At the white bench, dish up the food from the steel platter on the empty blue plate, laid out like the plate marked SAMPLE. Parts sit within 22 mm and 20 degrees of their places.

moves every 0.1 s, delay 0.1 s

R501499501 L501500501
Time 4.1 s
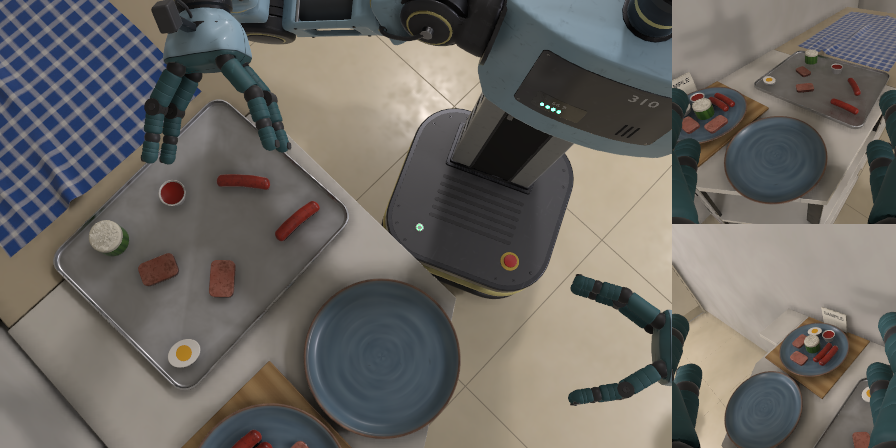C577 R468656308509527404404526498112t519434631i519566631m481566631r481434631e474714383 L572691260404525510512506599111t519566631i519434631m481434631r481566631e669732285

B501505504
B504518514
B506533525
B508541531
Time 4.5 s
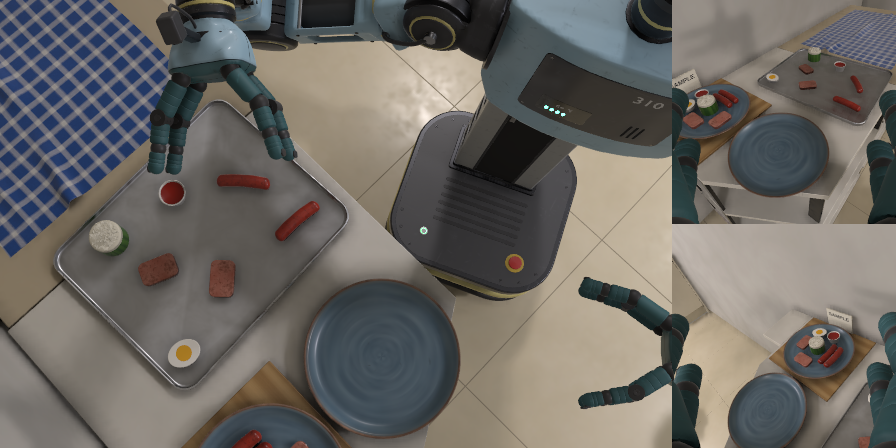C577 R472657304512526404404527496112t519434631i519566631m481566631r481434631e476714379 L577691258404526508510506599111t519566631i519434631m481434631r481566631e673732285

B507538529
L501499501 B505526520
hold
hold
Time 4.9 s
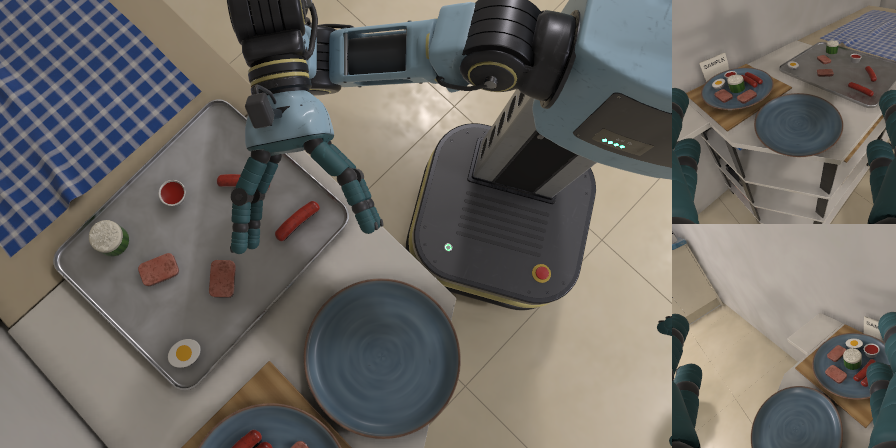C577 R493655286518527405404526489112t519434631i519566631m481566631r481434631e488714362 L600691248403525501502505600111t519566631i519434631m481434631r481566631e692732283

hold
hold
hold
hold
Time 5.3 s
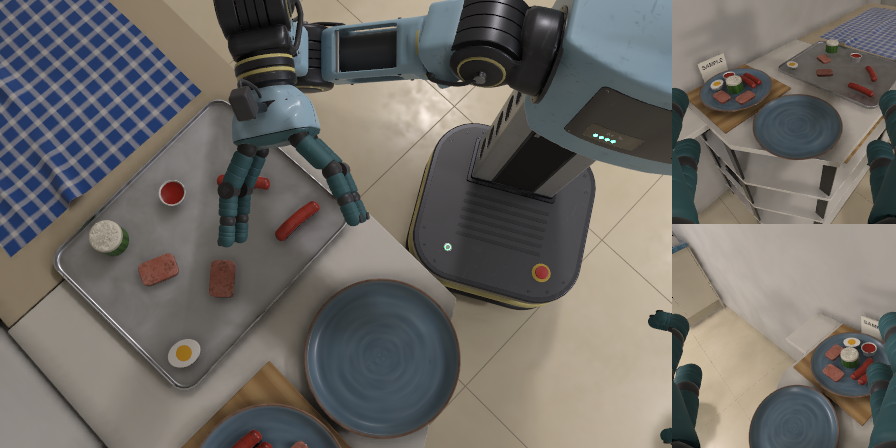C577 R489656288518526405404527489112t519434631i519566631m481566631r481434631e488714362 L597691250403526501503506600111t519566631i519434631m481434631r481566631e692732283

hold
hold
hold
hold
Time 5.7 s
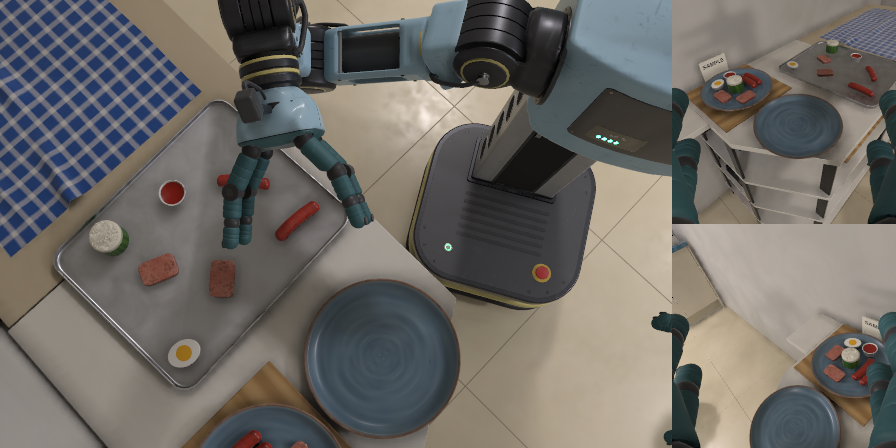C577 R490656287518527405404526489112t519434631i519566631m481566631r481434631e488714362 L598691249403525501503506600111t519566631i519434631m481434631r481566631e692732283

hold
hold
R503498500499500497500
R506495497498499491500
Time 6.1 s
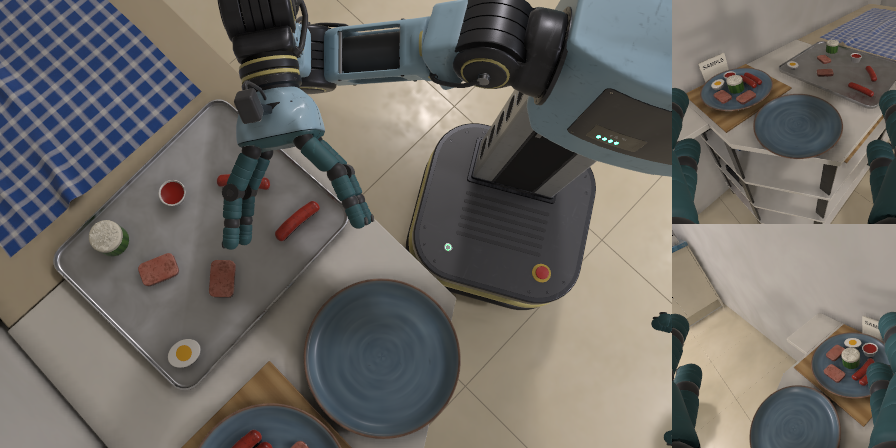C577 R490656287518527405404526489112t519434631i519566631m481566631r481434631e488714362 L598691249403525501503506600111t519566631i519434631m481434631r481566631e692732283

R510490494496498482500e501502502
R514485491494496472500e502502503
R517479490493494461500e503504504
R518474490492492450500e504506504
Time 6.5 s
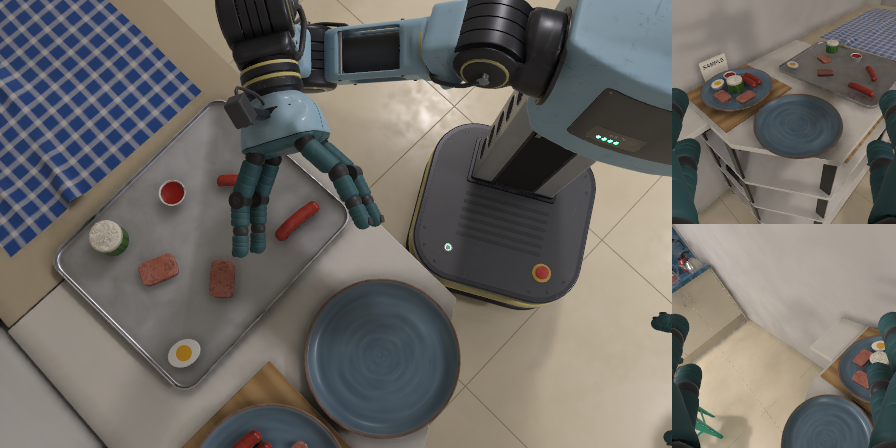C577 R493653285525518405412545486112t519434631i519566631m481566631r481434631e489714362 L598691249403525501503506600111t519566631i519434631m481434631r481566631e692732283

R517468490493489440500e505507505
R513463492494485429500e506508506
R505458495495481419500e507510506
R493457497497476409500e507510507
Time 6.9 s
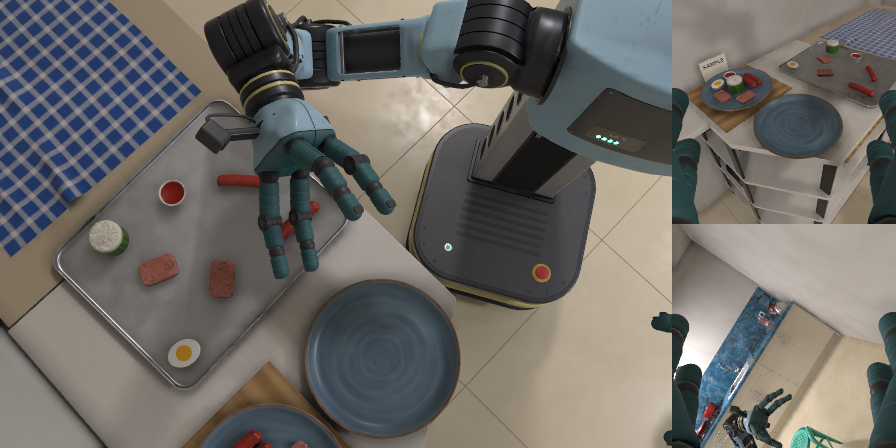C577 R498642282539491408459587474112t519434631i519566631m481566631r481434631e490715364 L598691249403525501503506600111t519566631i519434631m481434631r481566631e692732283

R477458500498471401500e508510508
R459464501499466394500
R439475501498462389500
R422491500495458385500
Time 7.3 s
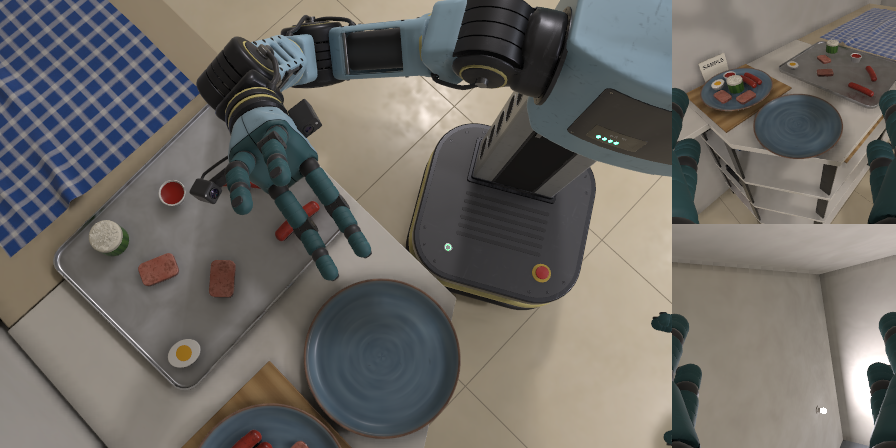C577 R491629281532449420563574477112t519434631i519566631m481566631r481434631e492718366 L598691249403525501503506600111t519566631i519434631m481434631r481566631e692732283

R407512498490457383500
R398537497485459382500
R394563496479463382500e511510512
R398588497474469384500e510508512
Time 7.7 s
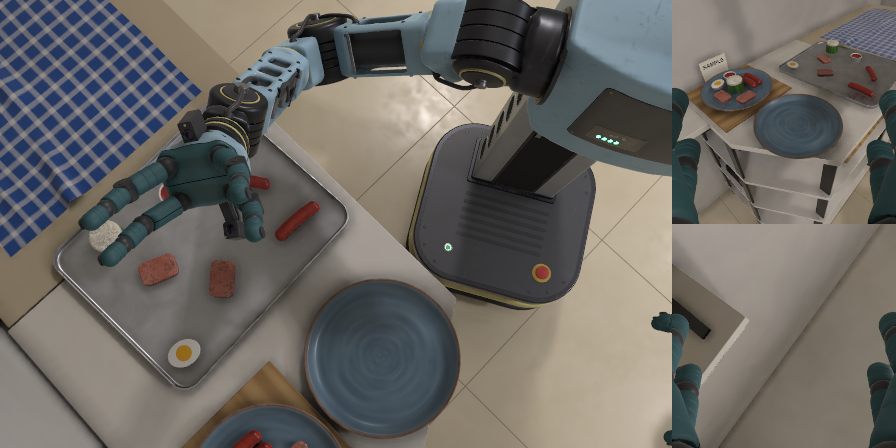C577 R461631281483430431591461517112t519434631i519566631m481566631r481434631e495721370 L598691249403525501503506600111t519566631i519434631m481434631r481566631e692732283

R409609501469478388500e510507513
R425624506466488393500e509505513
R443633511467498400500e508504512
R462635516469507408500e507503511
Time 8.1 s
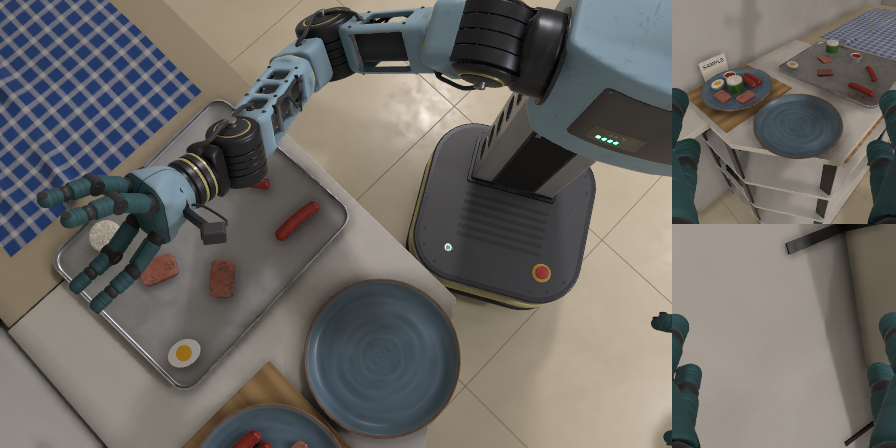C577 R432665281431464438495416554112t519434631i519566631m481566631r481434631e498723374 L598691249403525501503506600111t519566631i519434631m481434631r481566631e692732283

R480631521472515418500e506502510
R494621525476520428500e506500509
R505607527481523438500e505500508
R512589527486523449500e503499507
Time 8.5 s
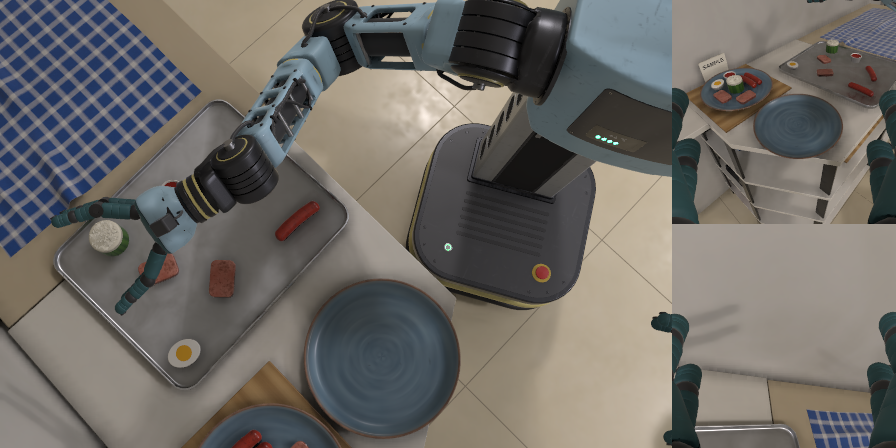C577 R424706287415518451448466578112t519434631i519566631m481566631r481434631e501725377 L598691249403525501503506600111t519566631i519434631m481434631r481566631e692732283

R516571524490521459500e502499505
R515552520494517470500e501499503
R511534514497512480500e500499502
R507519509499507489500e499499501
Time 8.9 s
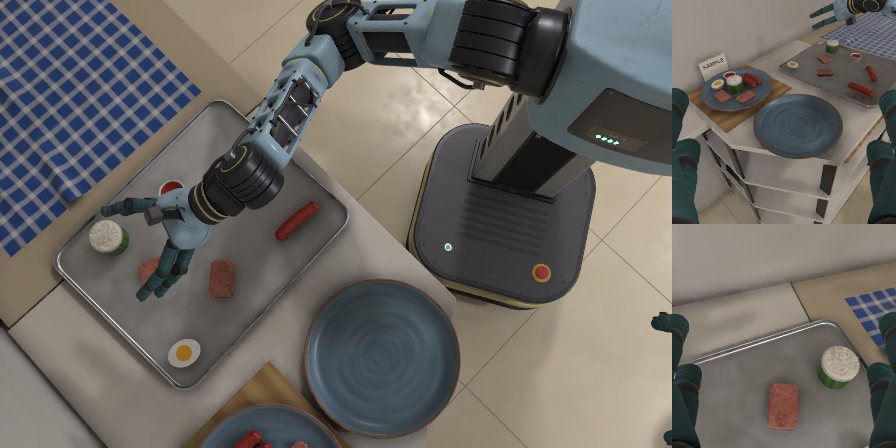C577 R428729294421550465458497591112t519434631i519566631m481566631r481434631e502725380 L598691249403525501503506600111t519566631i519434631m481434631r481566631e692732283

hold
hold
R501500501500501499500
hold
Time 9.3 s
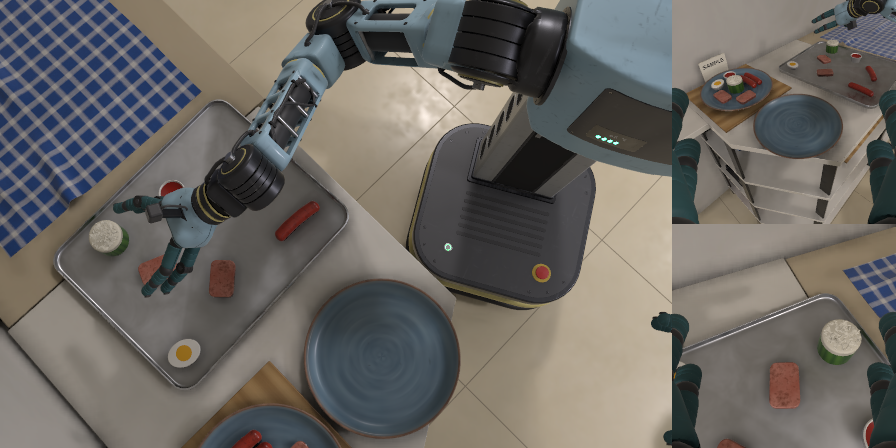C577 R429733296423555468462500592112t519434631i519566631m481566631r481434631e502725380 L598691249403525501503506600111t519566631i519434631m481434631r481566631e692732283

hold
R499511500t500503500i500496500m500496500r500503500
R496524499t500512500i500488500m500488500r500512500
R493539498t500512500i500488500m500488500e507507499
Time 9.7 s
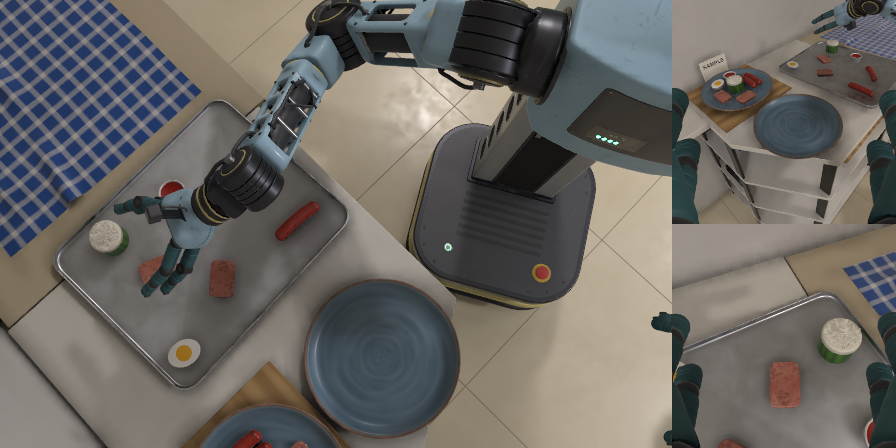C577 R429734296423555469462500593112t519436631i519564631m481564631r481436631e502725380 L598691249403525501503506600111t519566631i519434631m481434631r481566631e692732283

R492547497t500511500i500489500m500489500r500511500e507508498
R492544497t500511500i500489500m500489500r500511500
R494536497t500511500i500489500m500489500r500511500
R497522499t500511500i500489500m500489500r500511500
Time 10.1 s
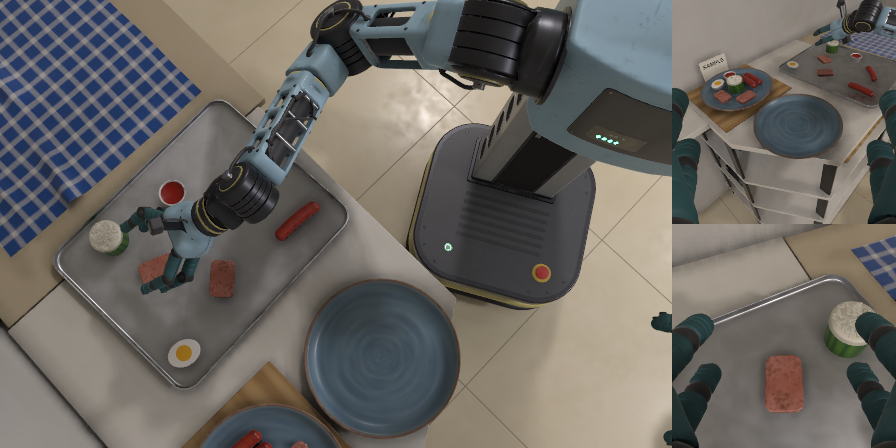C577 R426748295423555469463500593082t519451631i519550632m481550631r481450632e504727379 L598691249403525501503506600111t519566631i519434631m481434631r481566631e692732283

Rt500511500i500489500m500489500r500511500
Rt500504500i500490500m500490500r500510500
Rt500504500i500496500m500496500r500504500
Rt500503500i500496500m500496500r500504500
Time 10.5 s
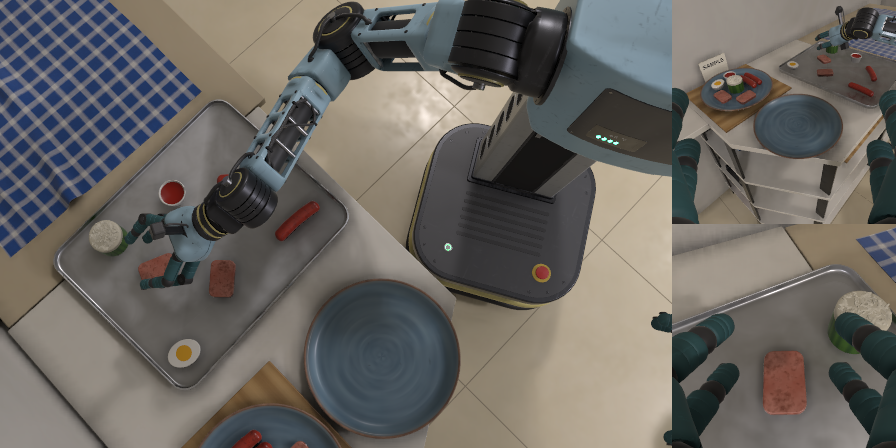C577 R425752294423555469462500593060t519462631i519538632m481538632r481462632e505729378 L598691249403525501503506600111t519566631i519434631m481434631r481566631e692732283

Rt500504499i500496499m500496499r500504499
Rt500502500i500498500m500498500r500502500
Rt500504499i500493499m500493499r500507499
Rt500499500i500501500m500501500r500501500
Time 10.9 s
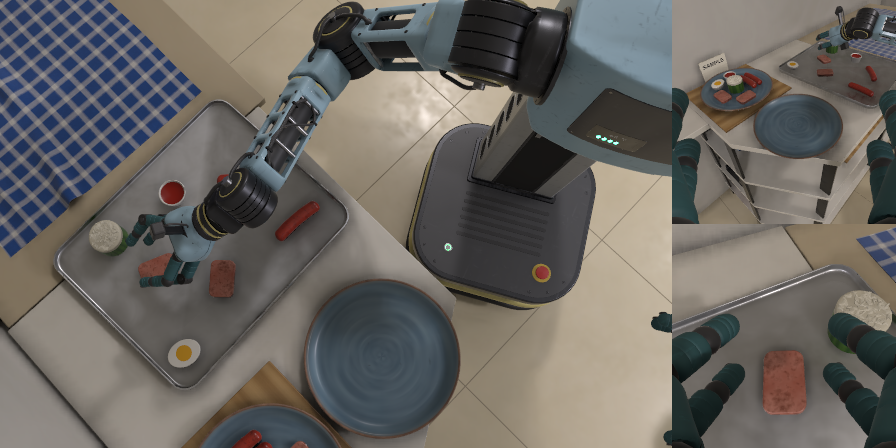C577 R425752294423555469462500593053t519465631i519535631m481535631r481465631e505729378 L598691249403525501503506600111t519566631i519434631m481434631r481566631e692732283

R501498501t500499500i500501500m500501500r500499500
hold
Rr500498500
hold
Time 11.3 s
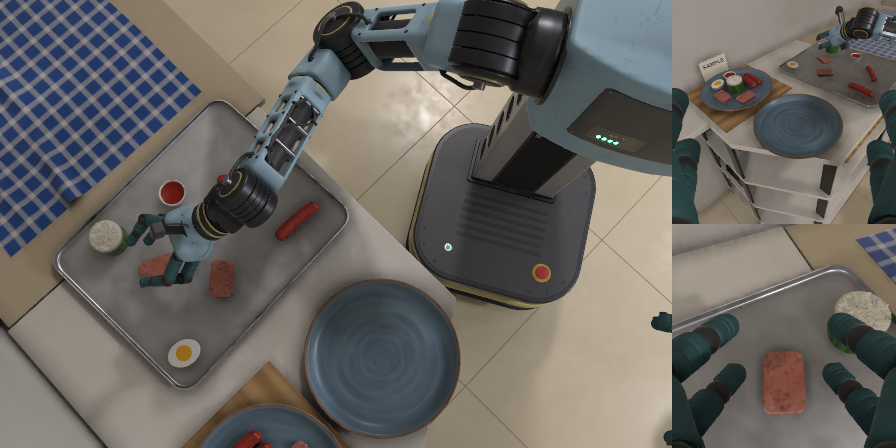C577 R425752295423555469462500593053t519465631i519535631m481535631r481465631e505729378 L598691249403525501503506600111t519566631i519434631m481434631r481566631e692732283

hold
R497508499500499500500
R493518497
R492530497e501504493
